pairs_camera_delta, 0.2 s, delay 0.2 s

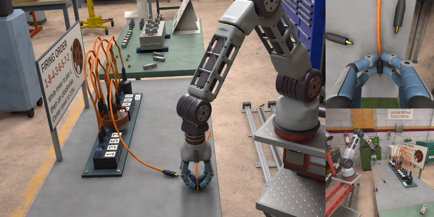R 108 227 1253, 7 90 43, 100 -5 -6, 3, tips 19 -9 146, 18 10 146, -18 13 146, -18 -13 146. Base. Camera 773, -8 -90 -43

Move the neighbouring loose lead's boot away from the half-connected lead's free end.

position x=-3 y=-10 z=-4 rotation rx=-0.5 ry=+0.2 rz=+0.9 grip=+24 thumb thumb_x=+0 thumb_y=-12 thumb_z=+0 index index_x=+0 index_y=+12 index_z=+0 middle middle_x=+0 middle_y=+9 middle_z=+0 ring ring_x=+0 ring_y=-9 ring_z=+0 | base forward=+0 left=+0 turn_left=+0.0
